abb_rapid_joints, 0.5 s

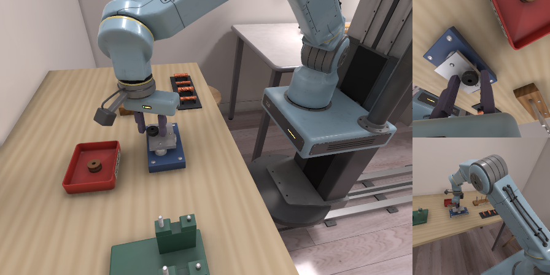R joints -34 47 -24 74 -1 74 102, 634 218 65, -1 0 -100, 91 -43 -1, 37. Torso joints 411. Base. Camera 609 643 384, -20 -74 -64, -97 23 4
MoveAbsJ [-33.9,47.0,-24.3,74.4,-0.8,74.4,101.7], vmax, fine, tool0;
g_MoveTo 36.8;
Set_torso [411.0];
Set_base [0.0,0.0,0.0];

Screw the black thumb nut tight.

MoveAbsJ [-26.5,45.5,-7.0,73.5,-14.5,72.2,46.7], vmax, fine, tool0;
